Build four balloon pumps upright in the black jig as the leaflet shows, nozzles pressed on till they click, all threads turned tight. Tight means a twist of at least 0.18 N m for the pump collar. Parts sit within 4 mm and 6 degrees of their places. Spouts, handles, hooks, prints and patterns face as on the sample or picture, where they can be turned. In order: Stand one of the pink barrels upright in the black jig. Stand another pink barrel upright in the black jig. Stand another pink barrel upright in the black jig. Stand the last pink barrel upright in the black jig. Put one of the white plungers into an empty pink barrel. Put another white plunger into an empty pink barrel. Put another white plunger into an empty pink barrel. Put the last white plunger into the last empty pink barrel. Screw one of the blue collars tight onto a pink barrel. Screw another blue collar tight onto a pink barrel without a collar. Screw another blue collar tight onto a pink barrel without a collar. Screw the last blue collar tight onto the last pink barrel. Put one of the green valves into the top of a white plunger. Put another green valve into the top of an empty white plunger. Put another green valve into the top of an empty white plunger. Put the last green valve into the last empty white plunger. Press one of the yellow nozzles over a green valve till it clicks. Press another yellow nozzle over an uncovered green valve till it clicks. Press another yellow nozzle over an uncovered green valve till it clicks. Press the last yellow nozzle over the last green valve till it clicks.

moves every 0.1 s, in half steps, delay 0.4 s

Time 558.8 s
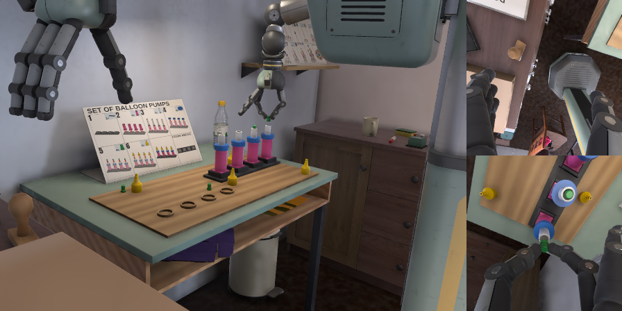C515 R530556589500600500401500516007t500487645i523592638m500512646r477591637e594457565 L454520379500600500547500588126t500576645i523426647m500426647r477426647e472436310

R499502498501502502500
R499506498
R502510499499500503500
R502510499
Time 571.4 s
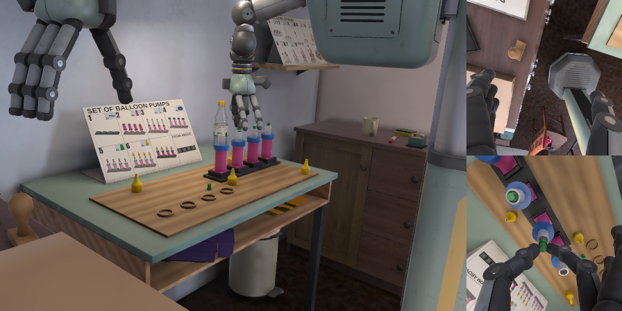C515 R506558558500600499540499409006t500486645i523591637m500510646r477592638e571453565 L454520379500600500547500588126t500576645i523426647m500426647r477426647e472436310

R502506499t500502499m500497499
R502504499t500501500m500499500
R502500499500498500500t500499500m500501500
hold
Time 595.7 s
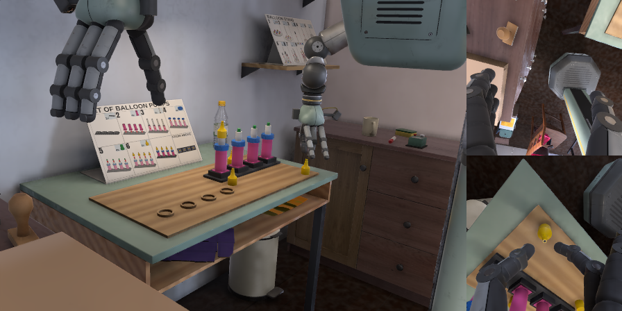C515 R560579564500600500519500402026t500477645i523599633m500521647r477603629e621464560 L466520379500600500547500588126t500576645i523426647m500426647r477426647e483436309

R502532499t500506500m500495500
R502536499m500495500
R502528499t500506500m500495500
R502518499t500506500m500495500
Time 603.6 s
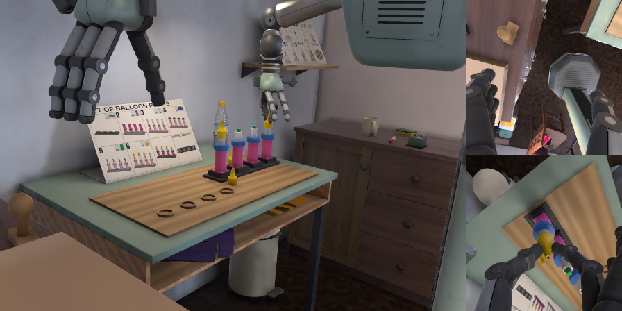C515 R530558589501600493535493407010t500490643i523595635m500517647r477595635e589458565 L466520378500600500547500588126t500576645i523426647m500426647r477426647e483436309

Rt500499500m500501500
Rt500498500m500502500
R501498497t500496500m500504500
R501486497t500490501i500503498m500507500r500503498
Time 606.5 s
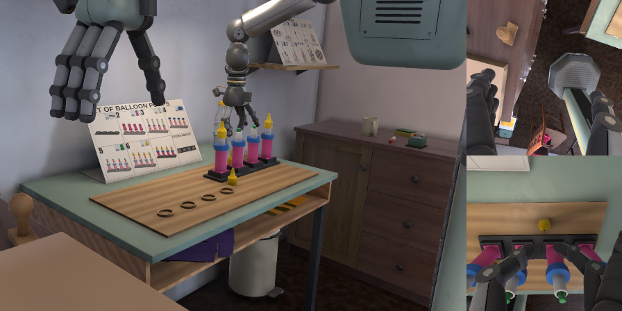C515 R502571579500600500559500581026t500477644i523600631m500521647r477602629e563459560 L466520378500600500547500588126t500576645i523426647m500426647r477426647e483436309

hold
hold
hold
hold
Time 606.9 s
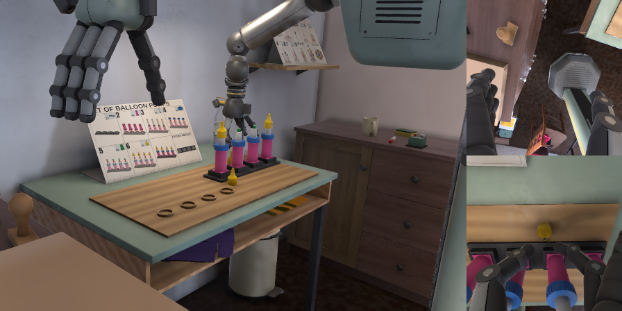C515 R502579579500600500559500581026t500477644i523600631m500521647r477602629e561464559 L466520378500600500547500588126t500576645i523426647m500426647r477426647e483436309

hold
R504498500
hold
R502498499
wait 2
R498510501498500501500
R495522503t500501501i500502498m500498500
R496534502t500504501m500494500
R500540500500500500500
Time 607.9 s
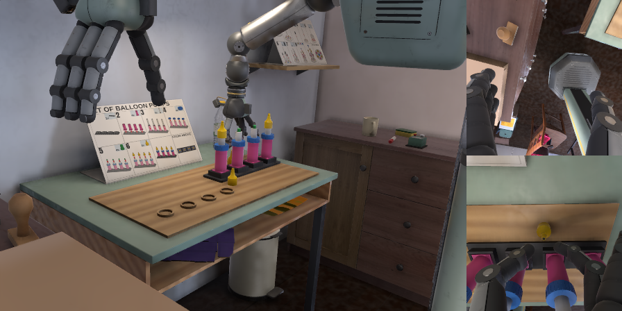C515 R502578579500600501559500581026t500477644i523600631m500521647r477602629e562463559 L466520378500600500547500588126t500576645i523426647m500426647r477426647e483436309

R504532500t500505500m500494500
R502518499t500506500i500503497m500494500
R502508499t500506500m500494500
R502502499t500506500
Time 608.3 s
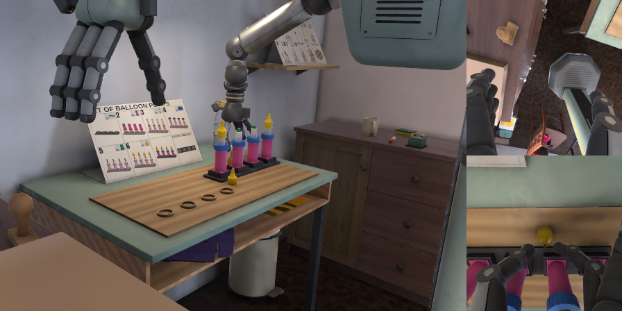C515 R501584579500600499559501581022t500479645i523600632m500518647r477602629e558468557 L466520378500600500547500588126t500576645i523426647m500426647r477426647e483436309

Rt500503499i500503497m500495498
Rt500505497i500501499m500491496r500499501
Ri500499500r500498502
Rt500507497m500490496r500497503
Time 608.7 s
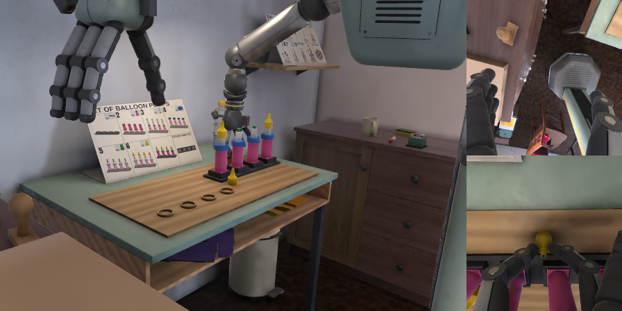C515 R502588579500600500559501581011t500484645i523599632m500512647r477602629e557470557 L466520378500600500547500588126t500576645i523426647m500426647r477426647e483436309

Ri500500499r500496503
Rt500507498i500502498r500496504
R502498499i500503498r500496504
R502486499r500495504
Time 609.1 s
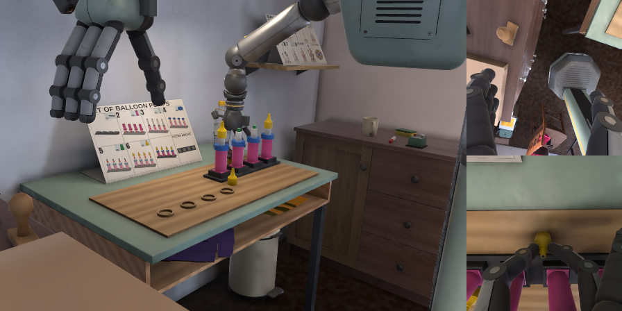C515 R502588579500600500559500581009t500485645i523596635m500511647r477601630e557470557 L466520378500600500547500588126t500576645i523426647m500426647r477426647e483436309

R502468499r500498502
R502442499
R502422499t500507498i500500499m500488496r500499501
R500410500t500508497i500499501m500487495r500499501
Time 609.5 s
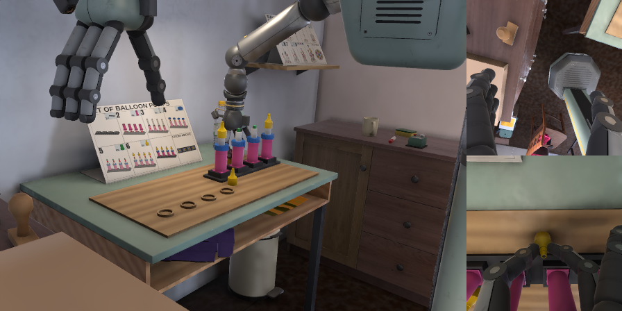C515 R502588579500600500559500581008t500485645i523593637m500511647r477598633e557470557 L466520378500600500547500588126t500576645i523426647m500426647r477426647e483436309

R502404499499502498500t500509497i500498501m500485494
R505404497499510498500
R510410493497522499500t500511496i500499500m500483493r500498501
R520420490497540499500i500501500m500482492r500497502
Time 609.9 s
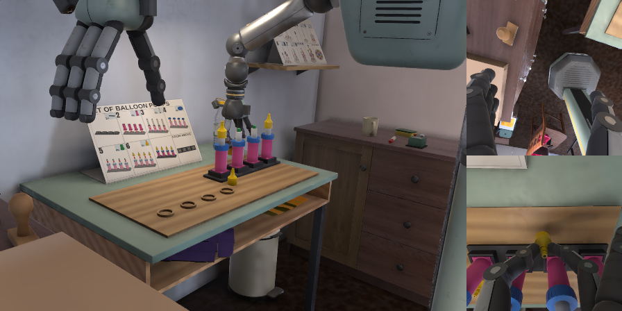C515 R501577579499600500559501581008t500486645i523596635m500511647r477596635e561463559 L466520378500600500547500588126t500576645i523426647m500426647r477426647e483436309

R528434488499556498500t500512495i500501499m500482491r500497502e529474505
R532452488500568496500t500510496i500501499m500483492r500494504e529484505
R534470488500572496500i500498501m500485493r500494504e529494505
R533482486499574498500t500509496i500495503r500495503e529500505
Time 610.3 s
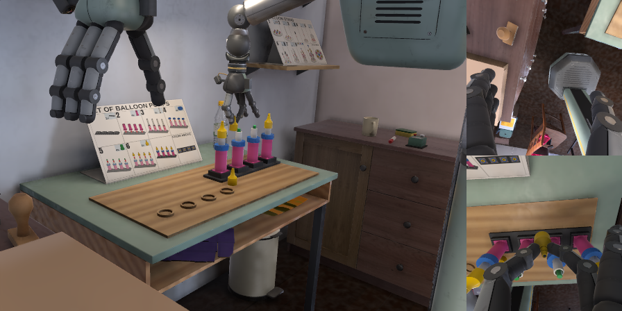C515 R502556579500600499566501576007t500486645i523590639m500511647r477594636e568453561 L466520378500600500547500588126t500576645i523426647m500426647r477426647e483436309

R535488485501574497500i500494503m500486494r500497502
R535496485500572496500t500509497i500495503r500497501
R531508487500568496500i500496502
R524522490501554497500i500496502r500498501
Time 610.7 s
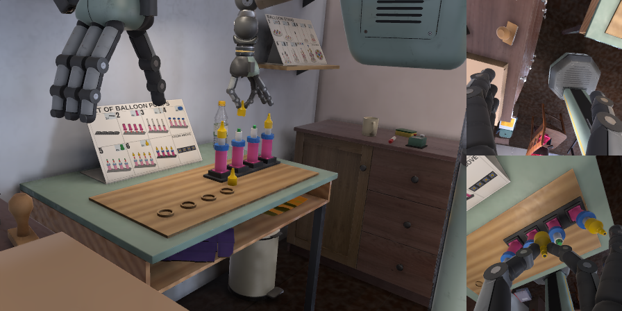C515 R509545577501600499593499536007t500486645i523590639m500511647r477588640e576449562 L466520378500600500547500588126t500576645i523426647m500426647r477426647e483436309

R519530493502536499500r500496502
R511526495500520500500t500508496i500497501m500487494r500495502
R505520497t500508497i500497501m500488495r500497501
Rt500507497i500497501r500497501
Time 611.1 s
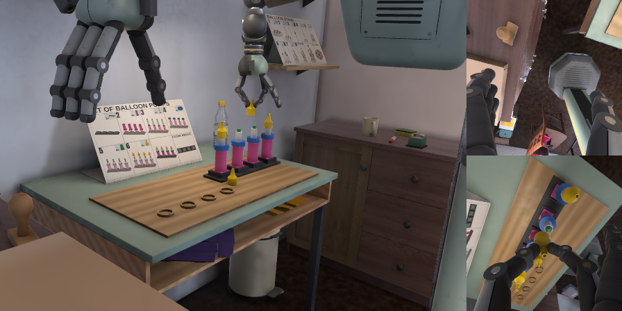C515 R516545574503600499598497482007t500486645i523584643m500511647r477584642e583450564 L466520378500600500547500588126t500576645i523426647m500426647r477426647e483436309

R502502499500500500500t500508497
Rm500487494
hold
hold
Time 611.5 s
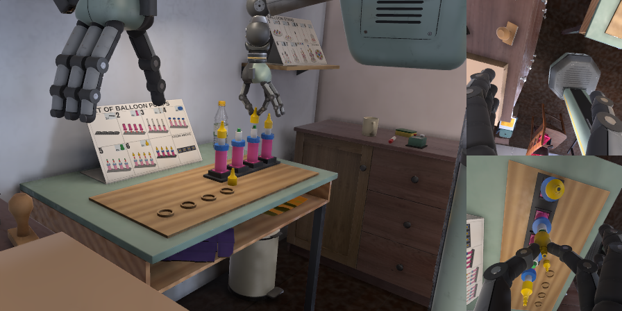C515 R519551573503600498593496465007t500486645i523579645m500511647r477580644e584454564 L466520378500600500547500588126t500576645i523426647m500426647r477426647e483436309

R500500500501500497500
R500502500499500494500
R500506500499500494500
R500508500500500496500
R502512499
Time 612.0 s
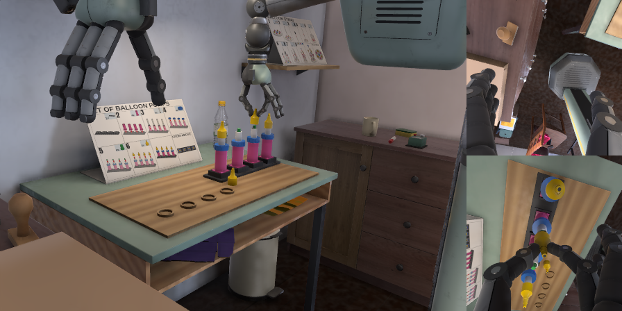C515 R518551573503600498593496464007t500486645i523578645m500511647r477578645e584454564 L466520378500600500547500588126t500576645i523426647m500426647r477426647e483436309

R502516499499500498500
R502518499
R502518499
R504518500
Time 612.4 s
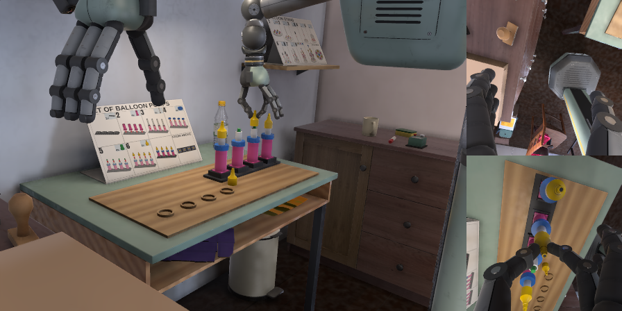C515 R518553573508600498593492464007t500486645i523578645m500511647r477578645e580454564 L466520378500600500547500588126t500576645i523426647m500426647r477426647e483436309

R507524501t500506498i500501500m500488496r500501500
R508528503t500504499i500506497m500489496r500506497
R509530505t500505498i500509495m500489496r500509495
R509530505i500510494r500510495
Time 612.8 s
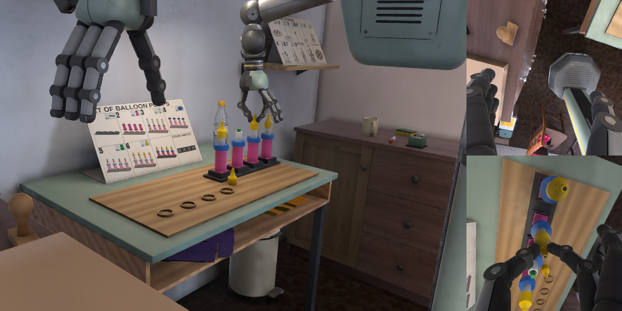C515 R518556573508600498593492465008t500486645i523578645m500511647r477578645e578455563 L466520378500600500547500588126t500576645i523426647m500426647r477426647e483436309

R511532504i500509495r500509495
R511532504i500507496r500506496
Ri500505497r500504497
Rt500504500i500504498r500504497
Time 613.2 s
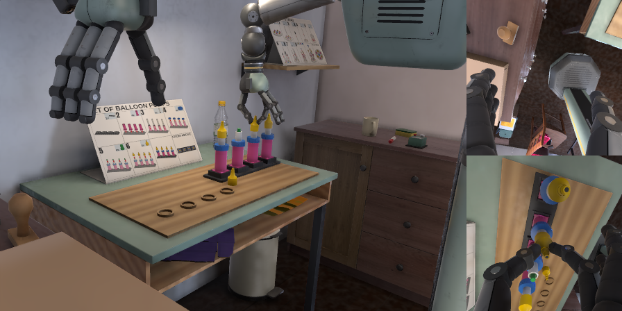C515 R518558573508600498593492464009t500487644i523584642m500514647r477584642e578456563 L466520378500600500547500588126t500576645i523426647m500426647r477426647e483436309

Ri500503498
hold
Ri500503498
hold
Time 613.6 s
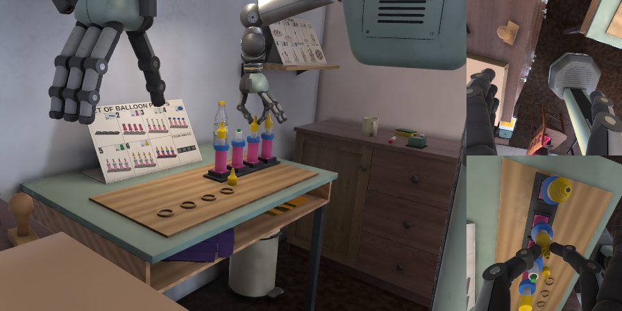C515 R518558573508600498593492465010t500488643i523592637m500515647r477592637e578457563 L466520378500600500547500588126t500576645i523426647m500426647r477426647e483436309

hold
hold
hold
hold
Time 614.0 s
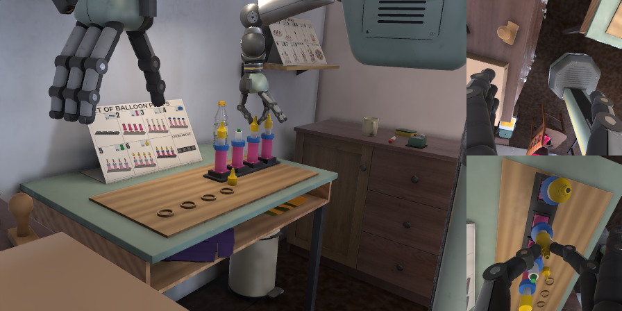C515 R518558574508600498593492465010t500488643i523593637m500515647r477594636e578457563 L466520378500600500547500588126t500576645i523426647m500426647r477426647e483436310

hold
hold
hold
hold
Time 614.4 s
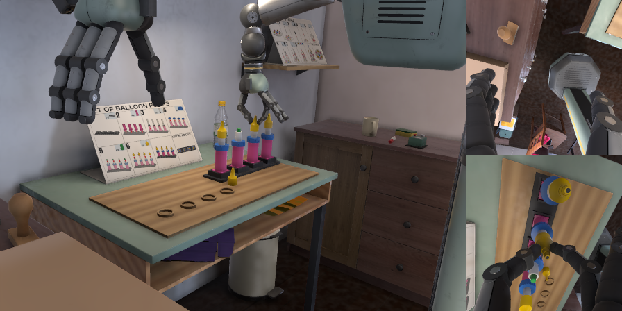C515 R518558574508600498593492465010t500488643i523596635m500515647r477594636e578457563 L466520378500600500547500588126t500576645i523426647m500426647r477426647e483436310

hold
hold
hold
hold
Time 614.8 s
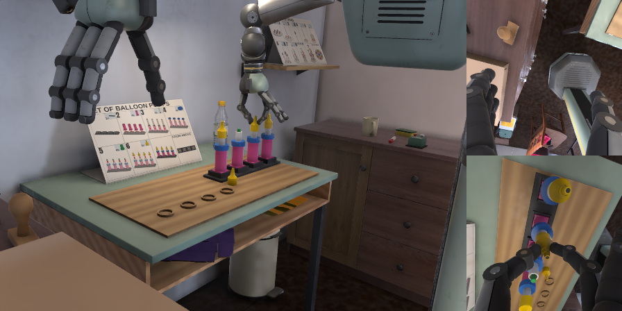C515 R518558574508600498593492465010t500488643i523596635m500515647r477594636e578457563 L466520378500600500547500588126t500576645i523426647m500426647r477426647e483436310

hold
hold
hold
hold
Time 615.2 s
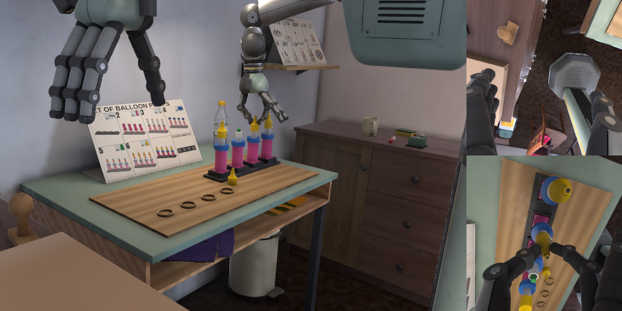C515 R518558574508600498593492465010t500488643i523596635m500515647r477594636e578457563 L466520378500600500547500588126t500576645i523426647m500426647r477426647e483436309

hold
hold
hold
hold
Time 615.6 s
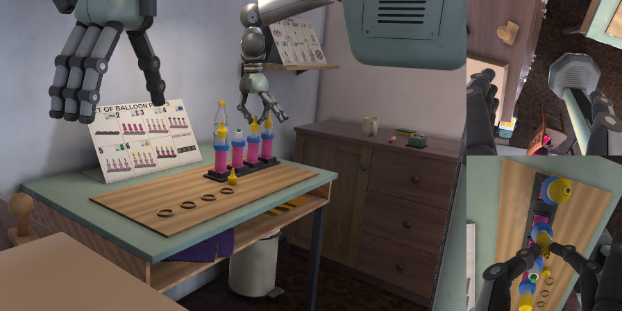C515 R518558574508600498593492465010t500488643i523596635m500515647r477594636e578457563 L466520378500600500547500588126t500576645i523426647m500426647r477426647e483436309

hold
hold
hold
hold
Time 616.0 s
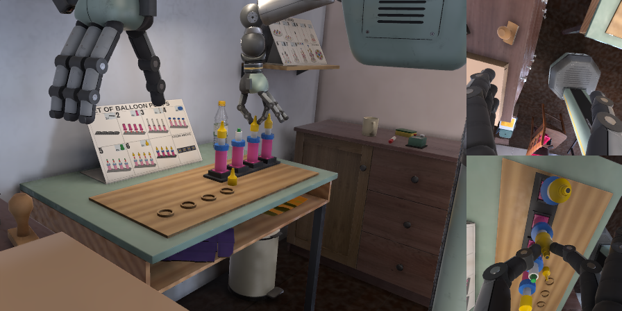C515 R518558574508600498593492465010t500488643i523596635m500515647r477594636e578457563 L466520378500600500547500588126t500576645i523426647m500426647r477426647e483436309

hold
hold
R509520500
R505510497t500503500m500490498
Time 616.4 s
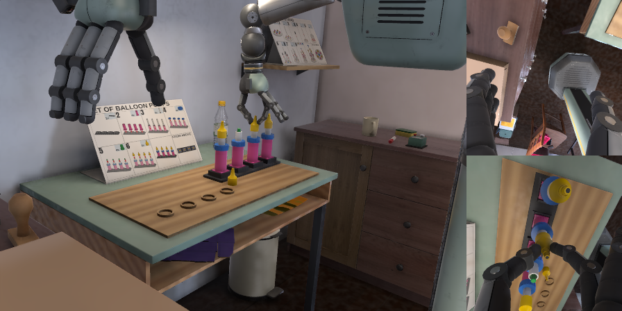C515 R518558574508600498593492465010t500488643i523596635m500515647r477594636e578457563 L466520378500600500547500588126t500576645i523426647m500426647r477426647e483436309

R504504498t500501500i500501500m500497499
R503498496t500500499m500501500e500494500
Rt500499500m500502500e497492499
Ri500499501m500502500
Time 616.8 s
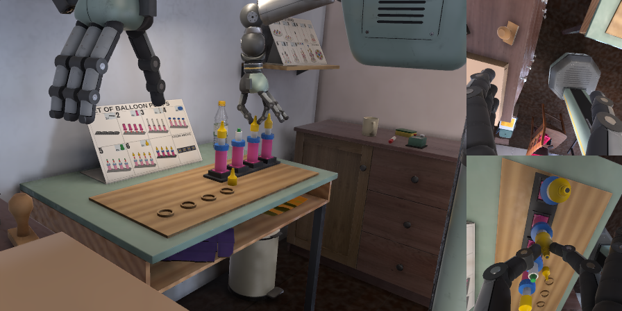C515 R518558573508600498593491465009t500488644i523596635m500514647r477594636e578457563 L466520378500600500547500588126t500576645i523426647m500426647r477426647e483436309

Rt500498500i500498502m500502500
R502498499t500496500i500498502m500504500
R501484497t500491501i500502498m500506500r500503498
R499466494500498500500t500489501i500505496m500504500r500505496
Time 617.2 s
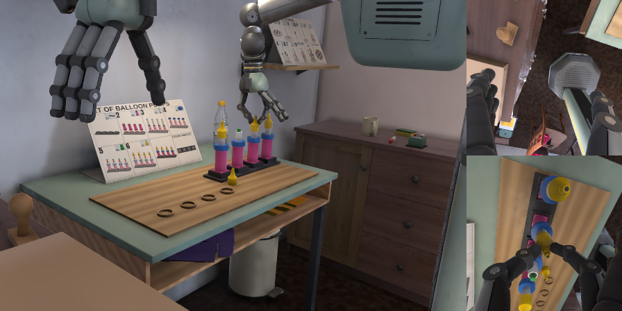C515 R518557573508600497593491465011t500487643i523596634m500516647r477594636e578456563 L466520379500600500547500588126t500576645i523426647m500426647r477426647e483437309

R493448477501494502500t500493501r500506495e504468498
R488436457499488503500t500497501i500507494r500505496e500456496
R481444434499480503500i500504496
R472462416500476504500i500503497r500502498
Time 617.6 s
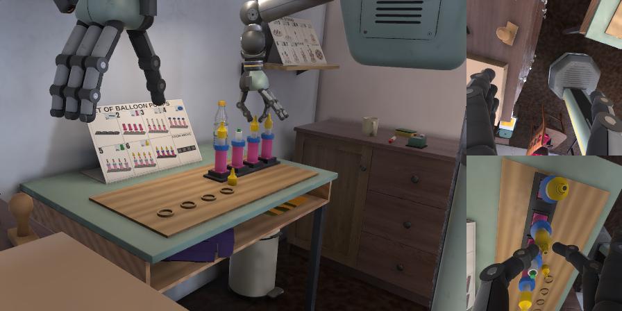C515 R518555573508600497593491465020t500482644i523595635m500520647r477596635e578455563 L466520379500600500547500588126t500576645i523426647m500426647r477426647e483436309

R466480405500472504500i500502498
R468496404498472505500i500504496
R470518408498474505500
R473538415500474504500i500503497
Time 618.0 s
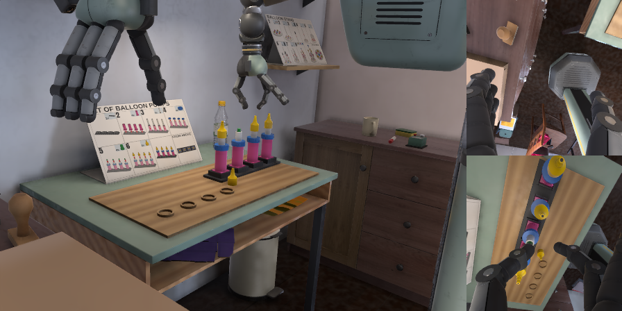C515 R513542559506600499597494478026t500477645i523600632m500521647r477602630e578447563 L466520378500600500547500588126t500576645i523426647m500426647r477426647e483437309

R477562427500478504500
R481578444500484504500
R490592462499488503500i500503498
R495596476499492503500
